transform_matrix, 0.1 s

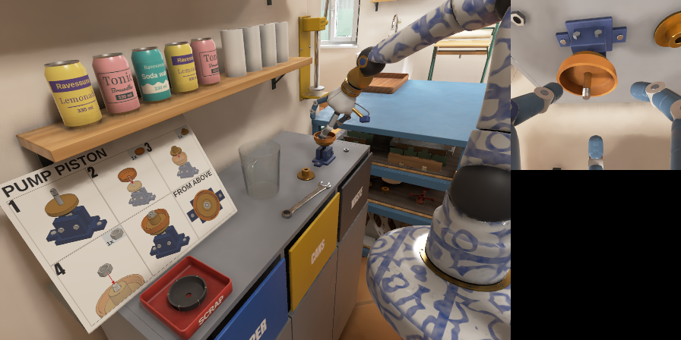R 519 -236 136, 56 -5 -82, 44 86 26, 79, tips 0 -48 147, 43 25 147, -39 23 146. Base. Camera 62 588 485, 61 -64 -48, -75 -66 -8
matrix: -0.695 0.444 0.565 0.519 0.511 0.858 -0.046 -0.236 -0.505 0.257 -0.824 0.136; gripper: 0.079; thumb: 0.000 -0.048 0.147; index: 0.043 0.025 0.147; middle: -0.039 0.023 0.146
base: 0.000 0.000 0.000

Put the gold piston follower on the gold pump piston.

matrix: -0.788 0.449 0.421 0.485 0.480 0.876 -0.035 -0.206 -0.385 0.175 -0.906 0.137; gripper: 0.059; thumb: 0.000 -0.036 0.138; index: 0.033 0.019 0.139; middle: -0.029 0.017 0.135
